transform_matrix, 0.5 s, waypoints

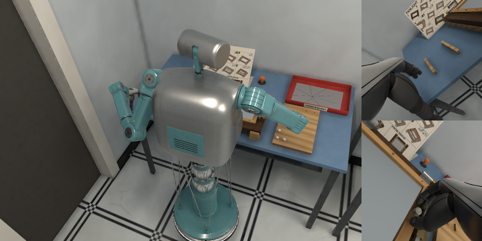R 445 -202 99, 0 0 -100, 100 -1 0, 30, tips 15 25 125, 24 69 125, 7 69 125. L 151 490 196, 0 0 -100, -100 0 0, 96, tips 15 12 123, 21 -106 124, 4 -106 125. Base. Camera -910 -423 1401, 60 35 -72, 41 -91 -9
right matrix: 0.008 1.000 0.001 0.445 1.000 -0.008 0.000 -0.202 0.000 0.001 -1.000 0.099; gripper: 0.030; thumb: 0.015 0.025 0.125; index: 0.024 0.069 0.125; middle: 0.007 0.069 0.125
left matrix: 0.000 -1.000 0.000 0.151 -1.000 0.000 0.000 0.490 0.000 0.000 -1.000 0.196; gripper: 0.096; thumb: 0.015 0.012 0.123; index: 0.021 -0.106 0.124; middle: 0.004 -0.106 0.125
base: 0.000 0.000 0.000

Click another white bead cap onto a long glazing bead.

right matrix: 0.008 1.000 0.001 0.424 1.000 -0.008 -0.001 -0.241 -0.001 0.001 -1.000 0.144; thumb: 0.016 0.024 0.124
